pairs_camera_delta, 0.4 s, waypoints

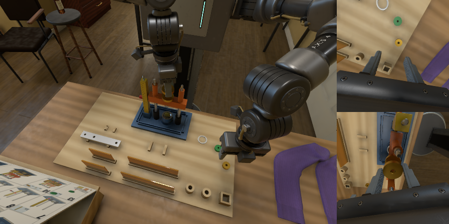R -2 -83 592, 5 59 80, -8 -80 59, 43. L 196 137 532, -2 55 84, 100 5 -2, 53. Base. Camera 1442, 2 -61 -80

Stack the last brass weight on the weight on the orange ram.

R: position x=+0 y=+0 z=+1 grip=-5 | L: position x=+20 y=+42 z=+74 rotation rx=-0.1 ry=-1.7 rz=-2.0 | base forward=+0 left=+0 turn_left=+0.0
